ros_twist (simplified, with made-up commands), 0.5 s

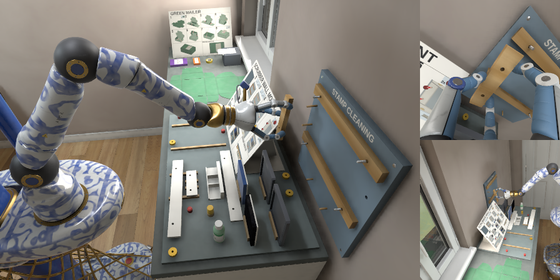R 758 102 311, 99 4 -16, 7 -99 15, 62, tips 0 -15 148, 44 26 146, -44 26 147. Base. Camera 514 -517 801, 3 74 -67, 100 -8 -4

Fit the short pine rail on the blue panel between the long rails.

twist: {linear: {x: 0.076, y: -0.011, z: 0.005}, angular: {x: 0.28, y: -0.26, z: -0.09}}
gripper: {position: 0.047}
thumb: {thumb_x: 0.000, thumb_y: 0.000, thumb_z: 0.000}
index: {index_x: 0.000, index_y: 0.000, index_z: 0.000}
middle: {middle_x: 0.000, middle_y: 0.000, middle_z: 0.000}
cmd_vel: {linear: {x: 0.000, y: 0.000}, angular: {z: 0.000}}
